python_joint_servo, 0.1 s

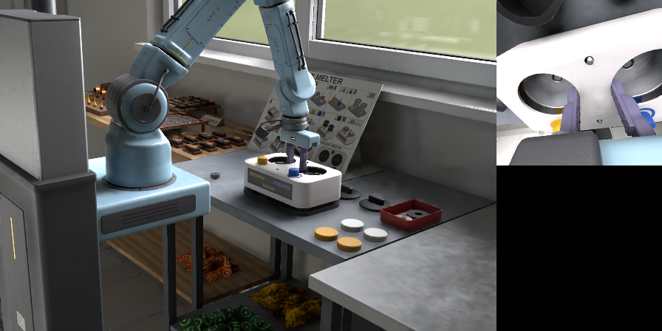R joints 10 37 2 124 -10 22 -10, 470 -63 95, -1 0 -100, 0 -100 0, 36. Torso joints 510. Base. Camera -598 -1191 556, 61 74 -29, 78 -63 2
arm.servo_j([0.181, 0.650, 0.038, 2.167, -0.180, 0.386, -0.169])
arm.gripper.move(0.036)
torso.move(0.510)
base.move(0.000, 0.000, 0.000)

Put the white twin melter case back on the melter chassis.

arm.servo_j([0.178, 0.646, 0.036, 2.173, -0.180, 0.385, -0.167])
arm.gripper.move(0.027)
